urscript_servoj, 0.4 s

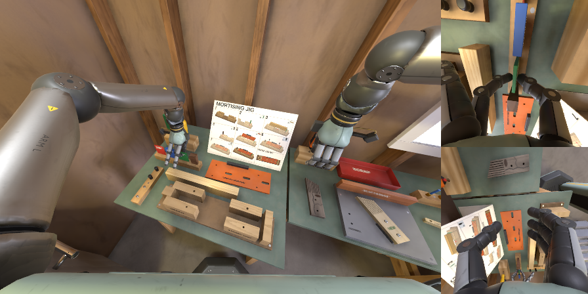R joints 147 50 -139 120 -74 28 -14, 451 -317 1137, -1 0 -100, -95 30 1, 45, tips 0 -32 145, 23 31 146, 0 31 146, -23 31 146. L joints 103 17 -129 68 -66 27 -58, 621 203 948, -10 3 -99, 94 -31 -11, 7, tips 0 14 145, 23 -101 131, 0 -10 147, -23 -102 129. Torso joints 796. Base. Camera 135 0 1522, 68 1 -74, 1 -100 0
servoj([2.5633, 0.8765, -2.4265, 2.0875, -1.2829, 0.4914, -0.2467]) # right
rq_move(164) # right
set_thumb([0.000, -0.032, 0.145]) # right
set_index([0.023, 0.031, 0.146]) # right
set_middle([0.000, 0.031, 0.146]) # right
set_ring([-0.023, 0.031, 0.146]) # right
servoj([1.7899, 0.3027, -2.2537, 1.1881, -1.1524, 0.4749, -1.0055]) # left
rq_move(241) # left
set_thumb([0.000, 0.014, 0.145]) # left
set_index([0.023, -0.101, 0.131]) # left
set_middle([0.000, -0.010, 0.147]) # left
set_ring([-0.023, -0.102, 0.129]) # left
set_torso([0.796])
set_base([0.000, 0.000, 0.0000])

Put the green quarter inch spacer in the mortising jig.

rq_move(163) # right
set_thumb([0.000, -0.033, 0.145]) # right
rq_move(255) # left
set_thumb([0.000, 0.002, 0.141]) # left
set_index([0.023, -0.098, 0.134]) # left
set_middle([0.000, 0.007, 0.139]) # left
set_ring([-0.023, -0.098, 0.133]) # left
